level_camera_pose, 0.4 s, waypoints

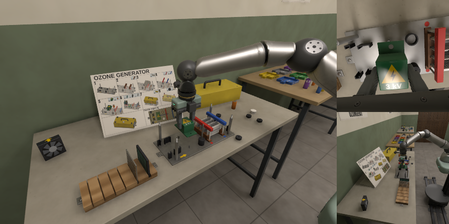R 67 401 588, 0 100 0, 88 0 48, 49. Base. Camera 511, -1 51 86, 100 1 0
R517600397500600500588500548049 B500500500

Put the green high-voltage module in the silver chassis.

R516612397500600500585500552039
